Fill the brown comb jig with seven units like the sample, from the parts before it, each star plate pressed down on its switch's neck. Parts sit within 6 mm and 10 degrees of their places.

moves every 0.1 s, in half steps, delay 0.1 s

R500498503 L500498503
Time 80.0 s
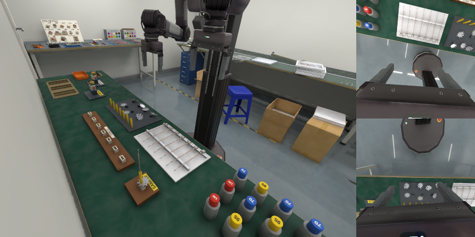C533 R475562462500600500573500431110e513527542 L531544391500600500428500569110e598447381

R499498501
R497496494497494503500
R491490483493486507500
R486482472490480513500
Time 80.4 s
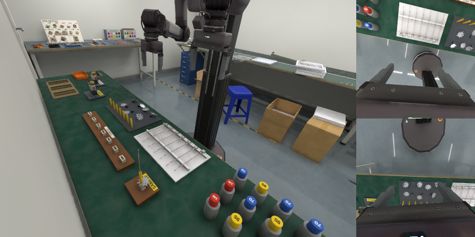C533 R474562460498600499575500434110e512527542 L531544391500600500428500569110e598447381

R483474461489470517500
R483466449485462521500
R483460438483454526500
R484452431482446530500
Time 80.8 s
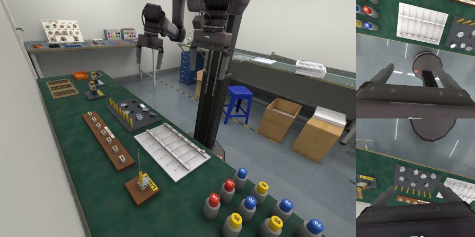C533 R470556450486598487588507454110e505527540 L531544391500600500428500569110e598447381

R490446425482438535500
R500442424483430540500
R509440425485424544500
R519442429488418547500
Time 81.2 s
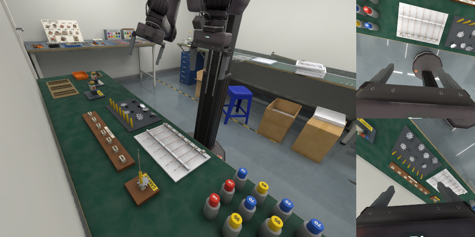C533 R469545434472590467596527493110e491526537 L531544391500600500428500569110e598447381

R529448439492414551500
R538458450496412552500e409462492
R545472466502410552500e417458493
R556484477503412548500e419454485
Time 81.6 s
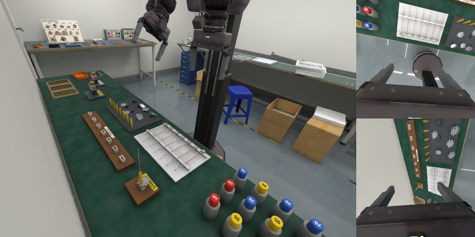C533 R476533419471574440557564551110e471520534 L531544391500600500428500569110e598447381

R562498488505418541500e425448482
R562512502507424535500e431444482
R554524519512428531500e432438483
R541532532514434525500e438434483
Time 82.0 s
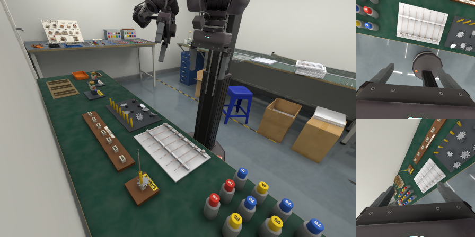C533 R489534417489571431495569572110e453508530 L531544391500600500428500569110e598447381

R527536541517442523500e445430485
R510540549520450520500e450426488
R493542558524456515500e453424490
R478544568527460513500e459424496
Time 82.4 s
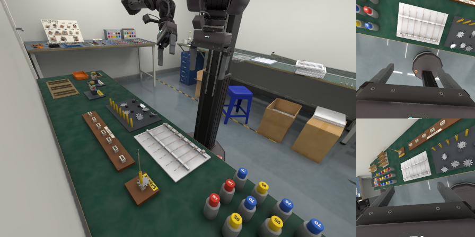C533 R493543427504580440453555569110e441492527 L531544391500600500428500569110e598447381

R464542577528466514500e465424502
R454536584530472513500e472426506
R447528588533476510500e476430510
R440522589533480507500e482428510
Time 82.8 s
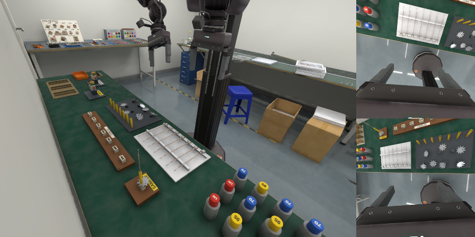C533 R484552444508592461432534565110e433476528 L530544391500600500428500569110e598447381

R438516591533486504500e486432514
R441508588531490503500e492440514
R444500585528494503500e494446517
R450494582527498501500e497452517
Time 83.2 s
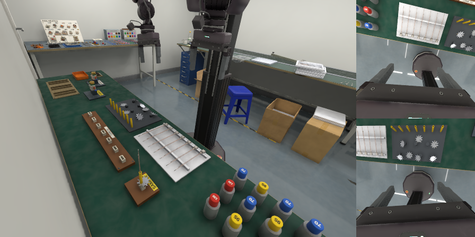C533 R471555463508598485424516563110e430461532 L530544391500600500428500569110e598447381

R458490577525500497500e499458518
R464488571523502497500e500460517 Le492496500
R469488565520502497500e502464516
R475486557517502497500e503472514
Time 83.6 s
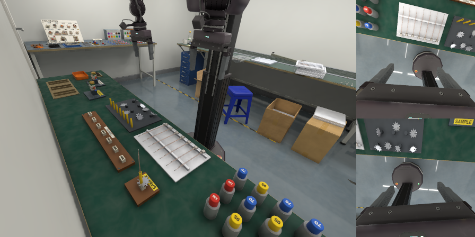C533 R461553479509600503425505566110e429451538 L531544391500600500428500569110e598447381

R481486548514504497500e503476511
R488488541513504496500e503482506
R490488533510504496500e501484510
R493492524506504497500e503488506
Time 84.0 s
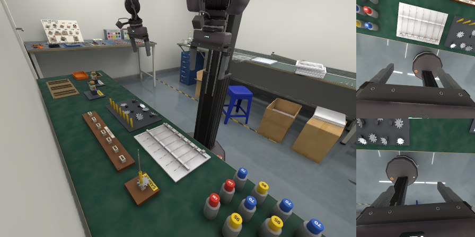C533 R457550489513598513427501568110e430445542 L530544391500600500428500569110e598447381

R497494517504502499500
R500496508
R501498504
hold
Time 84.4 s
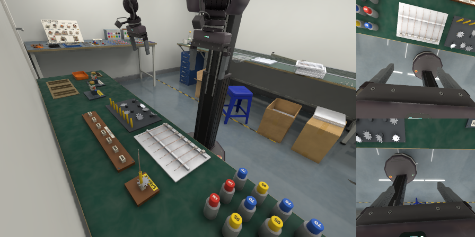C533 R456549492514598515428500569110e431444544 L530544391500600500428500569110e598447381

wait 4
R503498503
hold
hold
hold
B501502500
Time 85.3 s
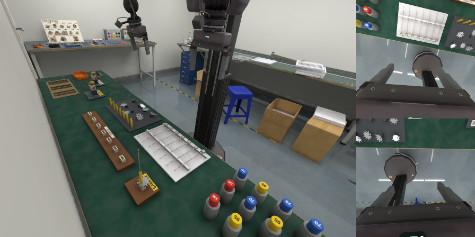C533 R456549492514598515428500569110e431444544 L530544391500600500428500569110e598447381

B504508499
B507517497
B511526496
B515534495
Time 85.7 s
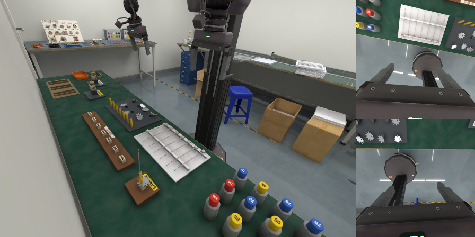C533 R457549489515598514428500569110e432444541 L531543388500600500428500569110e599447377

B518540495
B520546494
B523551492
B525555491
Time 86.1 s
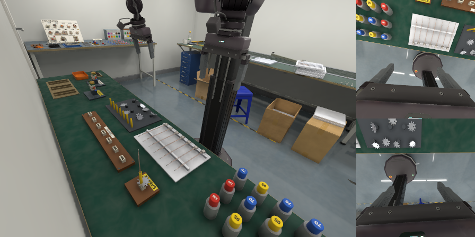C533 R465549470514598515429500571110e440444525 L538544368500600500429500571110e604447359

B526558491
B526560492
B527561492
B527560491
